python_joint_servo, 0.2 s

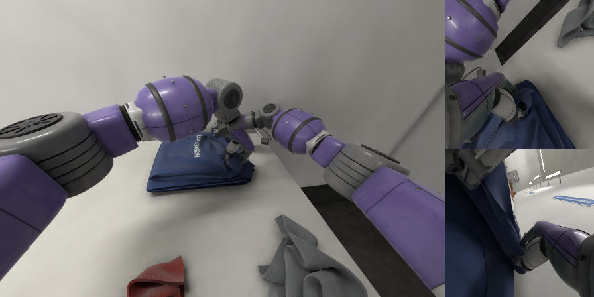R joints 111 25 -65 44 128 -51 -105, 759 -84 868, 58 34 -74, -6 92 38, 8, tips 17 38 123, 20 63 126, 3 61 124, -13 57 122. L joints 128 3 -85 67 89 -76 -27, 576 -97 866, 15 34 -93, -5 94 34, 5, tips 15 -40 123, 20 -60 125, 4 -60 125, -13 -57 122. Torso joints 276. Base. Head -9 34. Camera 212 -13 1175, 82 -12 -56, -15 -99 0
right.servo_j([1.932, 0.441, -1.138, 0.776, 2.227, -0.898, -1.833])
right.gripper.move(0.008)
right.move_thumb(0.017, 0.038, 0.123)
right.move_index(0.020, 0.063, 0.126)
right.move_middle(0.003, 0.061, 0.124)
right.move_ring(-0.013, 0.057, 0.122)
left.servo_j([2.227, 0.053, -1.478, 1.170, 1.557, -1.334, -0.479])
left.gripper.move(0.005)
left.move_thumb(0.015, -0.040, 0.123)
left.move_index(0.020, -0.060, 0.125)
left.move_middle(0.004, -0.060, 0.125)
left.move_ring(-0.013, -0.057, 0.122)
torso.move(0.276)
base.move(0.000, 0.000, 0.000)
head.move(-0.149, 0.599)

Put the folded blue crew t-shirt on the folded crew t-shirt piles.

right.servo_j([1.918, 0.434, -1.116, 0.746, 2.249, -0.932, -1.870])
right.gripper.move(0.000)
right.move_thumb(0.017, 0.055, 0.116)
right.move_index(0.020, 0.049, 0.121)
right.move_middle(0.004, 0.056, 0.123)
right.move_ring(-0.012, 0.056, 0.122)
left.servo_j([2.229, 0.011, -1.489, 1.128, 1.557, -1.355, -0.471])
left.gripper.move(0.000)
left.move_thumb(0.018, -0.054, 0.117)
left.move_index(0.020, -0.050, 0.122)
left.move_middle(0.004, -0.055, 0.123)
left.move_ring(-0.013, -0.056, 0.121)
